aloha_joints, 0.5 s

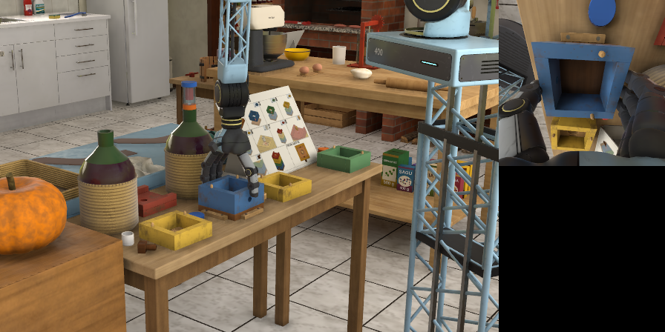R joints 48 68 -7 105 44 10 -33, 397 -466 78, -1 0 -100, 49 -87 -1, 134, tips 0 -81 177, 30 77 179, 0 77 179, -30 77 178. Torso joints 779. Base. Camera 1169 1483 752, -38 -88 -28, -92 39 1
[0.831, 1.191, -0.129, 1.837, 0.764, 0.169, -0.574, 0.88, 0.000, -0.081, 0.177, 0.030, 0.077, 0.179, 0.000, 0.077, 0.179, -0.030, 0.077, 0.178, 0.779, 0.000, 0.000, 0.000]

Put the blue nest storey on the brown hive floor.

[0.833, 1.183, -0.128, 1.846, 0.764, 0.167, -0.573, 0.91, 0.000, -0.083, 0.177, 0.030, 0.080, 0.179, 0.000, 0.080, 0.179, -0.030, 0.080, 0.179, 0.779, 0.000, 0.000, 0.000]
